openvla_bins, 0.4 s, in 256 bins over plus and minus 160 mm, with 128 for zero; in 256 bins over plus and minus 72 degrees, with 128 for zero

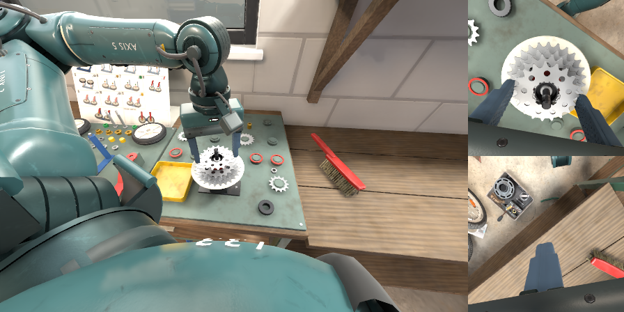R 406 104 174, 0 71 71, -84 -39 39, 0. L -41 -5 365, 0 71 71, -97 16 -16, 79. Base. Head 33 45. Camera 391, 0 -71 -71

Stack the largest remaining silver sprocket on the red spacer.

128 128 128 128 128 128 0 128 131 131 128 128 128 158 128 128 128 128 128
